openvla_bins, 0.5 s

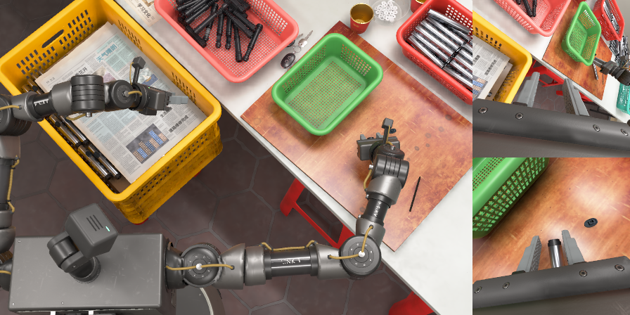R 392 -57 1950, -3 -34 94, 99 -10 0, 36. L -156 -157 1766, 66 -4 75, 73 27 -63, 40. Camera 1867, -4 -34 -94

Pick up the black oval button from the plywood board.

167 118 106 150 116 105 69 128 128 128 128 128 128 93
